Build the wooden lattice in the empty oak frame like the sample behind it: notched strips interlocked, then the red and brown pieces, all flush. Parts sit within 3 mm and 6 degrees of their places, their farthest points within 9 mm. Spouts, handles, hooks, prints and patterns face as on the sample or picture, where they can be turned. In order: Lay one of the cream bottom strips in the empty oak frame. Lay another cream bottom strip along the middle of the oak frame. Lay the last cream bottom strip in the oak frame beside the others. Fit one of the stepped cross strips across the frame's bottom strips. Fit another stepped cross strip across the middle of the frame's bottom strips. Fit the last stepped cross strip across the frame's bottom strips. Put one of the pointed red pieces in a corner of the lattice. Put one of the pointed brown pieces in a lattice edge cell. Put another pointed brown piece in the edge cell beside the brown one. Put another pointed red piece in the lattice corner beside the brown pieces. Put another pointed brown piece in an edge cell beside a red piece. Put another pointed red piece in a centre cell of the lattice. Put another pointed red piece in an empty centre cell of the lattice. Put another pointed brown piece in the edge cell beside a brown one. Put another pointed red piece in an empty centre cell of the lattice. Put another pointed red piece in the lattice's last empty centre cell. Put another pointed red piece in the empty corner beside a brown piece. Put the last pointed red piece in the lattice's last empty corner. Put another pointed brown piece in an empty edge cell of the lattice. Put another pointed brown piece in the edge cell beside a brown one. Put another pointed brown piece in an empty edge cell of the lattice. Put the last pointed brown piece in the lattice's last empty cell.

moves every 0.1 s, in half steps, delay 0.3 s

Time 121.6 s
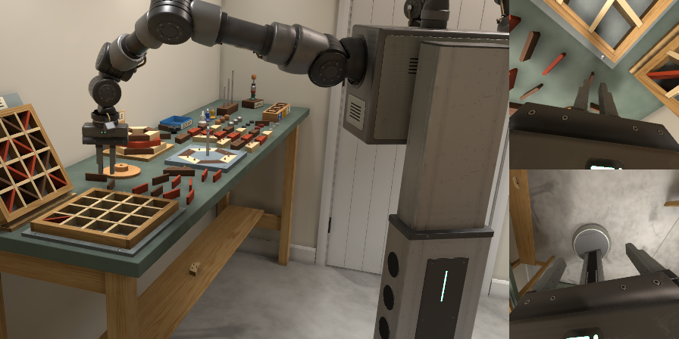C518 R626557661500600500599500517110e687473664 L408617581499600501400499490018e455513551

L502512506
hold
L500500500
hold
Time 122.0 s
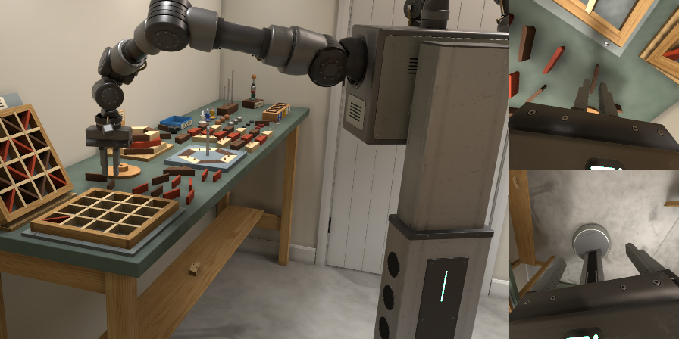C518 R625557661500600500599500517110e687473664 L409620586500600500400500500018e453517555

hold
L500506500
L500514500
L500524500
L499530498500502500500
L499528498
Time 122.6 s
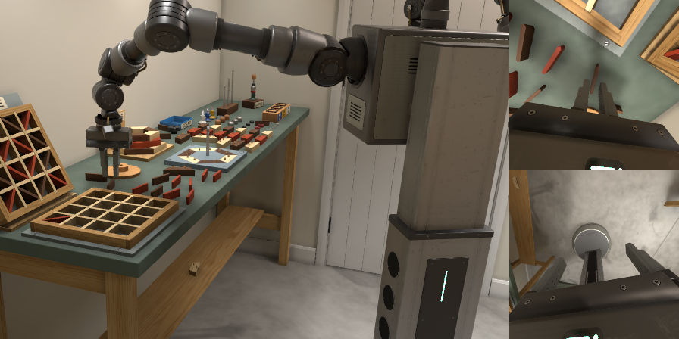C518 R625557661500600500599500517110e687473664 L409621586500600500400500500018e452518555

L500520500
L500510500
L500502500
hold
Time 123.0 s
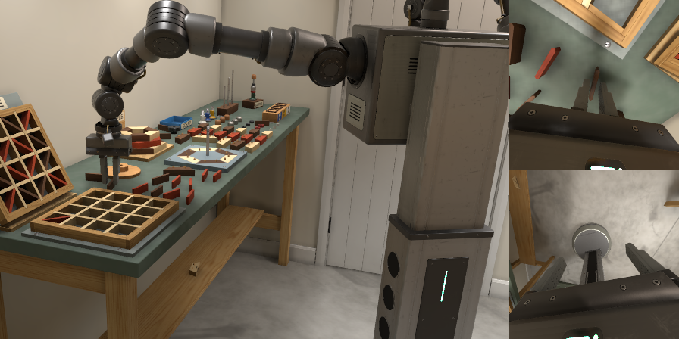C518 R625557661500600500599500517110e687473664 L409626586500600500400500501018e452522556

L500498500500500500482
hold
hold
hold
hold
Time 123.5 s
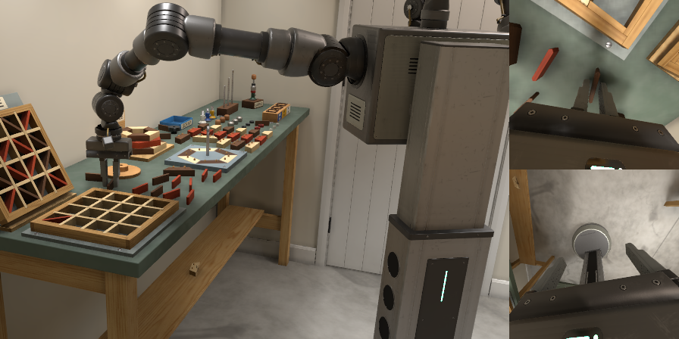C518 R625557661500600500599500517110e687473664 L409628586500600500400500501018e452523556

hold
L500494500
L502470499
L501442494501498502500
L497430473501492502500
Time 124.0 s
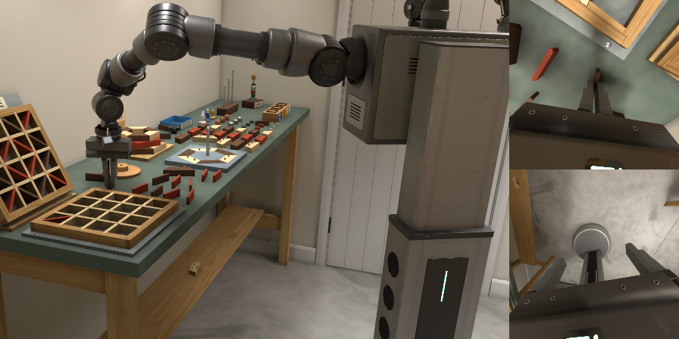C518 R625557661500600500599500517110e687473664 L408628586500600500400500501006e452523556

L493438445503486501500
L487462418504480500500
L484486401504476500500
L482500390504472500500
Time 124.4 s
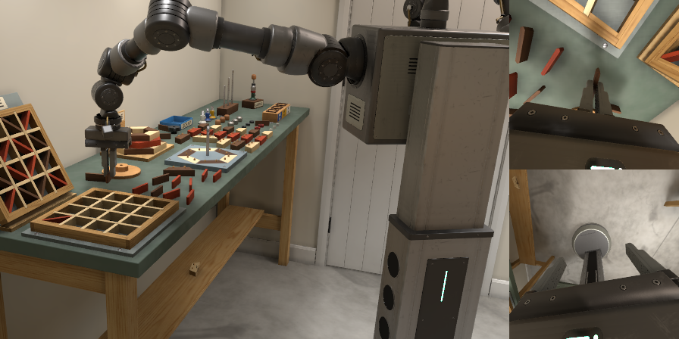C518 R625557661500600500599500517110e687473664 L408618584499600500400499499006e453515554

L482500388504472502500
L482498388504472502500
L484496391504472502500
L484498398506472501500
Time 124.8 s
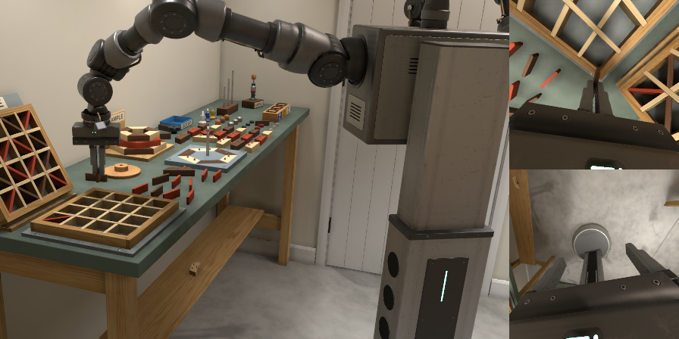C518 R625557661500600500599500517110e687473664 L405614565499600503402500482006e457509545

L486502409506472501500
L488508427503480501500
L491514446500488500500
L495520470
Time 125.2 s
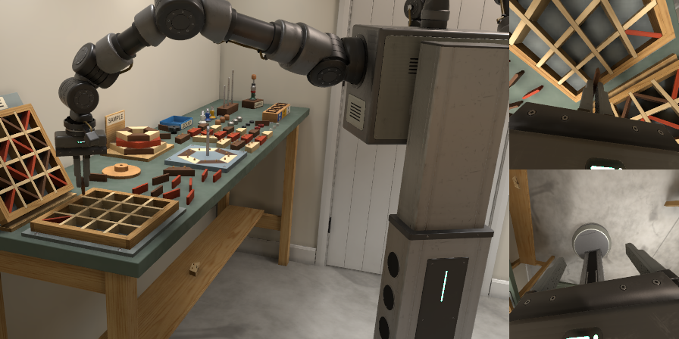C518 R626557661500600500599500517110e687473664 L402613543497600507407500463006e461510535

L497522485
L500516496
hold
hold
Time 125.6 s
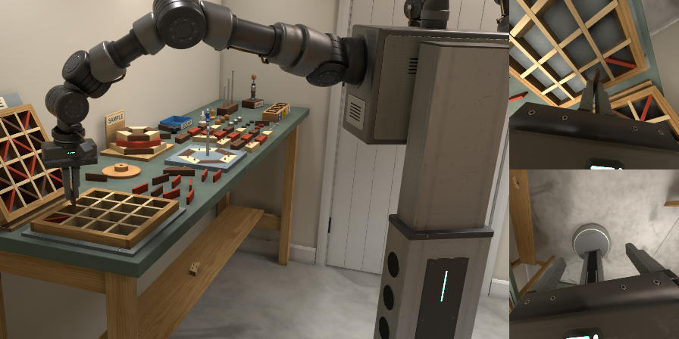C518 R625557661500600500599500517110e687473664 L400616531497600508411501454006e461514531

hold
L502500499
L500504500501498502500
L500510500
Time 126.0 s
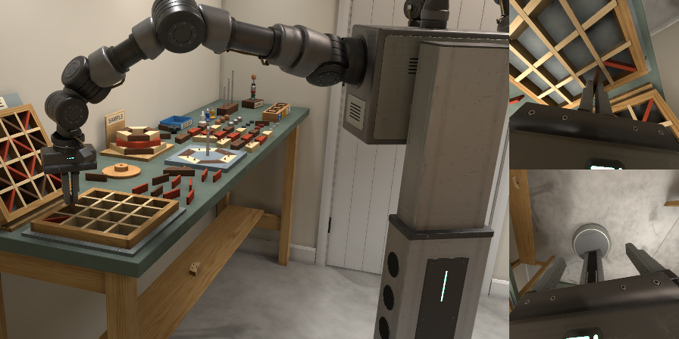C518 R625557661500600500599500517110e687473664 L400618531496600508411500454006e461515532

L502510499500498500500
L504508495499500498500
L504506495496500498500
L502508499492500495500
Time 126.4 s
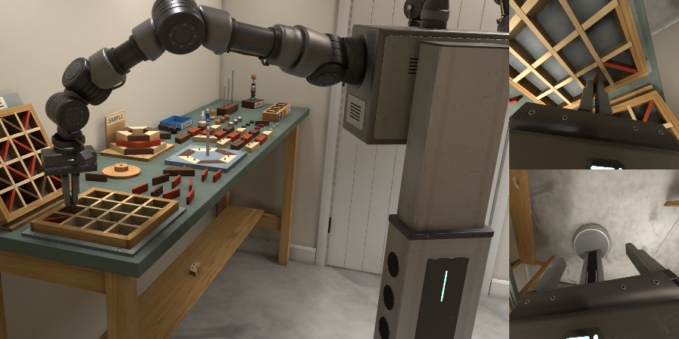C518 R625557661500600500599500517110e687473664 L400620531496600508412500453006e461516531

L501510502492500495500
L499514503493500497500
L498516501495500496500
L498516501
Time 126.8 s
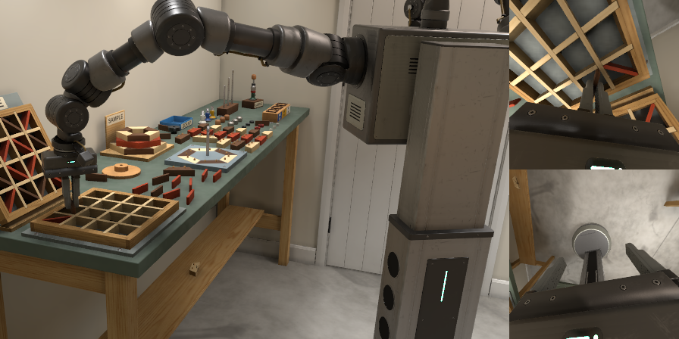C518 R626557661500600500599500517110e687473664 L400621530498600505412500453006e460517533

L498516501496500498500
L498516501
L500516500
L500516500
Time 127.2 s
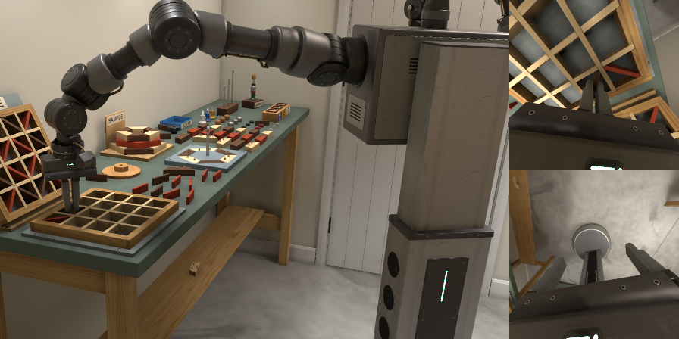C518 R626557661500600500599500517110e687473664 L400623530500600502412501453006e458519536

L500514500
hold
L500500500
hold
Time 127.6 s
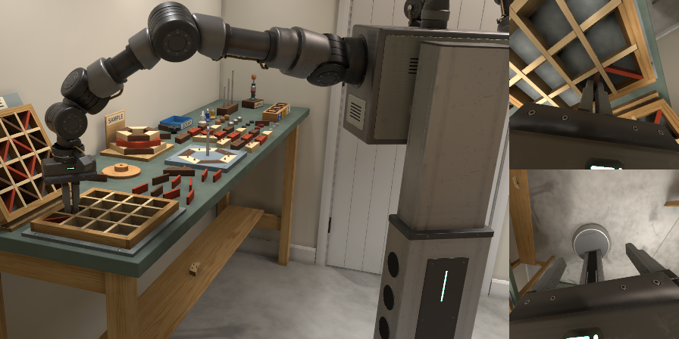C518 R626557661500600500599500517110e687473664 L400625530500600501412500453006e457521537

hold
hold
hold
hold
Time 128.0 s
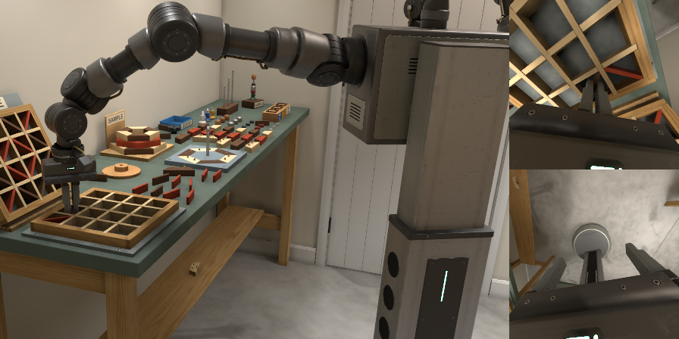C518 R625557661500600500599500517110e687473664 L400625530500600501412501453006e457521537

L500502500500500500510
L500500500500500500509
hold
L500500500
L503486501
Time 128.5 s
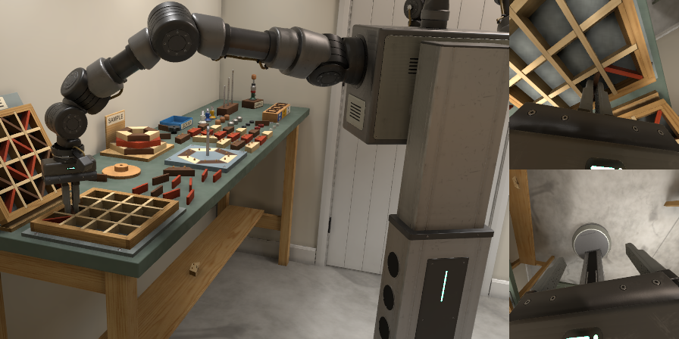C518 R626557661500600500599500517110e687473664 L400625530500600501412500453008e457521537

L506456506
L516442518500506500500
L537460543500520500500
L558484565500534500503
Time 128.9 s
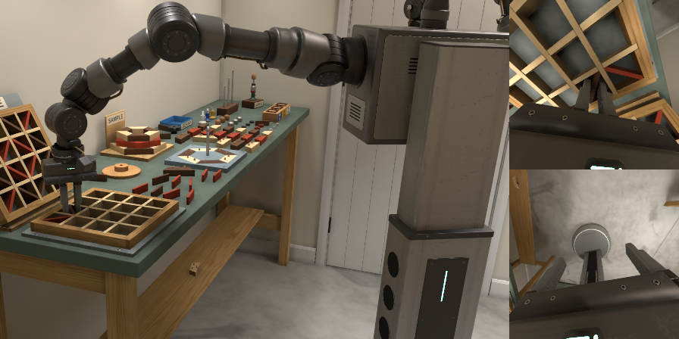C518 R625557661500600500599500517110e687473664 L400625531500600501412501453015e457521537

L570496579500540500500
L572498582500542500500
L573500584500542500500
L575500583500542500500
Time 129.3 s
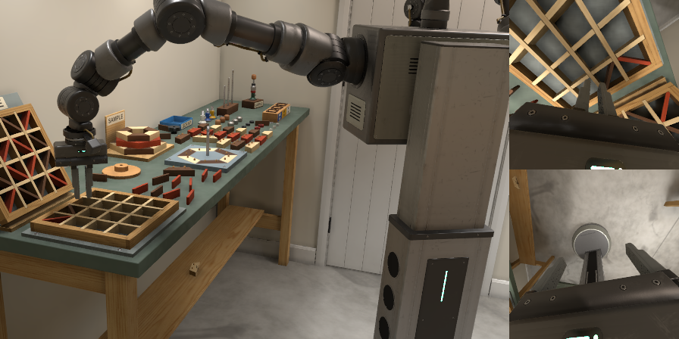C518 R626557661500600500599500517110e687473664 L407617538500600500407500464018e461510535

L576500584502540499500
L575500583501540497500
L571500580499542498500
L562504570500538500500
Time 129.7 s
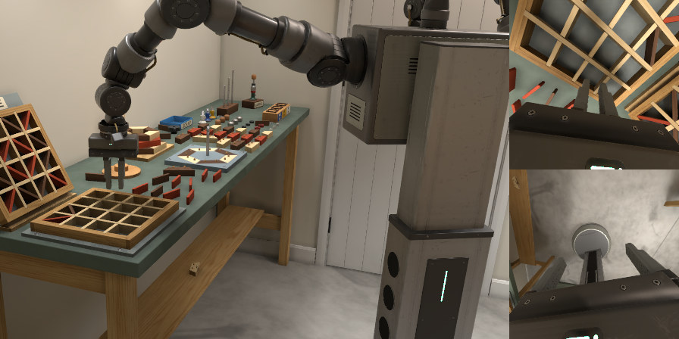C518 R625557661500600500599500517110e687473664 L422617555499600500400499493018e463502535

L547508555502530499500
L534514538502520499500
L520520523
L512520511
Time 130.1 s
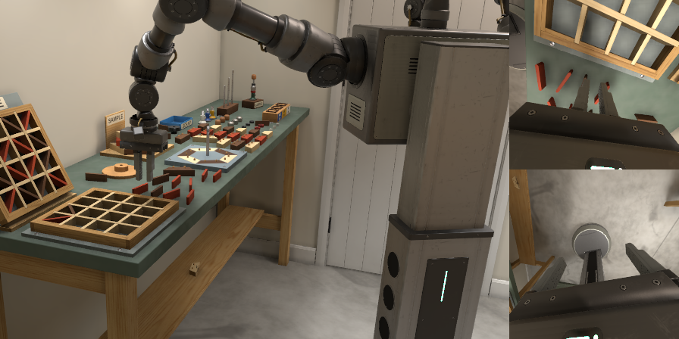C518 R625557661500600500599500517110e687473664 L436617571499600500402500522018e463501538

L506512506
hold
L500500500
hold
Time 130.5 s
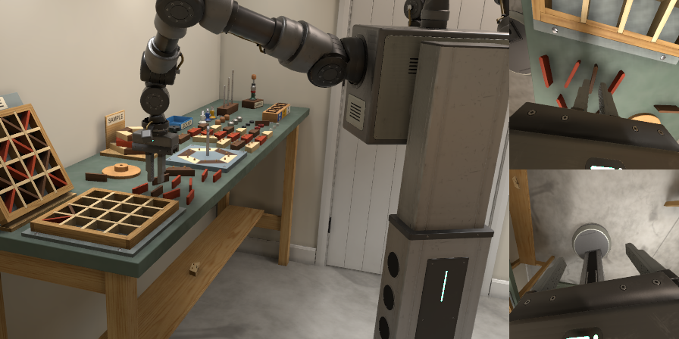C518 R625557661500600500599500517110e687473664 L441620577500600500405500530018e461503541

hold
hold
hold
L500506500
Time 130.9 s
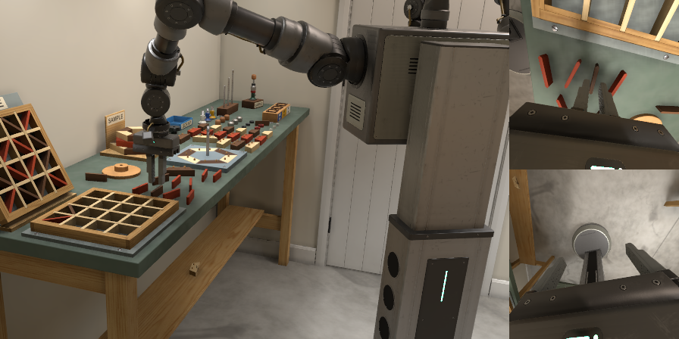C518 R625557661500600500599500517110e687473664 L441621577500600501405500530018e460504541

L500514500
L500524500
L500530500
L500528500
L502520499
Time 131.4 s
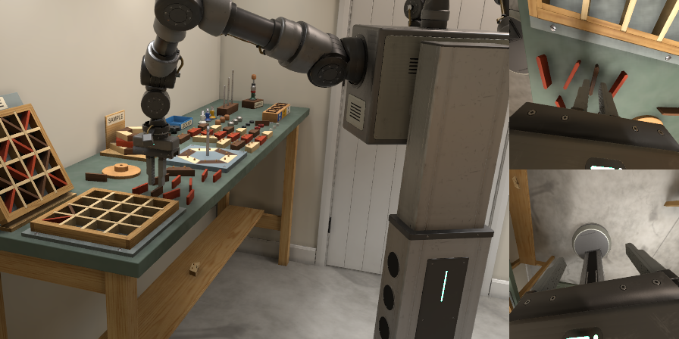C518 R626557661500600500599500517110e687473664 L441623577500600501405500530018e460505541

L500510500498500501500
hold
hold
L502498499500500500482
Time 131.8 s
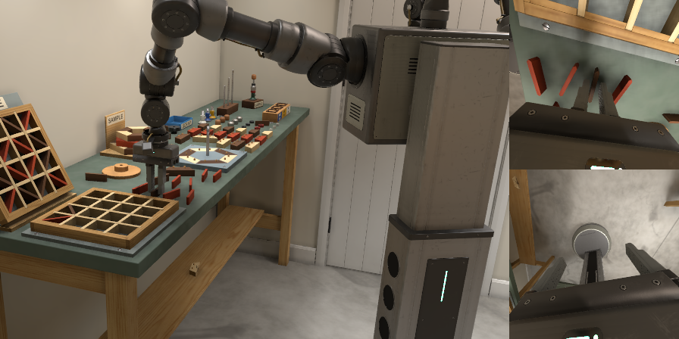C518 R625557661500600500599500517110e687473664 L441628577500600500405500530018e458508543

hold
hold
L500500500
hold
